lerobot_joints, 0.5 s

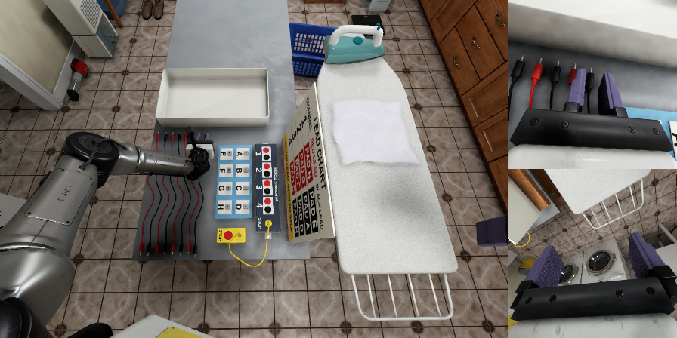R joints -13 116 11 131 108 -71 43, 355 -375 477, 0 0 -100, 0 -100 0, 94. L joints 55 35 -118 70 -18 -58 -43, 577 340 41, 85 27 -45, 30 -95 0, 21. Torso joints 626. Head 17 69. Camera 213 17 849, 34 11 -93, 30 -96 0
{"right_j1.pos": -12.8, "right_j2.pos": 116.2, "right_j3.pos": 11.1, "right_j4.pos": 130.7, "right_j5.pos": 108.2, "right_j6.pos": -71.5, "right_j7.pos": 43.2, "right_grip.pos": 100, "left_j1.pos": 54.5, "left_j2.pos": 34.9, "left_j3.pos": -117.9, "left_j4.pos": 70.0, "left_j5.pos": -18.2, "left_j6.pos": -57.8, "left_j7.pos": -42.7, "left_grip.pos": 23, "t1.pos": 625.9, "pan.pos": 17.2, "tilt.pos": 68.8}

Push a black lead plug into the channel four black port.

{"right_j1.pos": -12.8, "right_j2.pos": 116.2, "right_j3.pos": 11.1, "right_j4.pos": 130.7, "right_j5.pos": 108.2, "right_j6.pos": -71.5, "right_j7.pos": 43.2, "right_grip.pos": 100, "left_j1.pos": 52.5, "left_j2.pos": 31.8, "left_j3.pos": -117.2, "left_j4.pos": 62.1, "left_j5.pos": -19.3, "left_j6.pos": -53.8, "left_j7.pos": -40.5, "left_grip.pos": 18, "t1.pos": 625.9, "pan.pos": 17.3, "tilt.pos": 68.8}
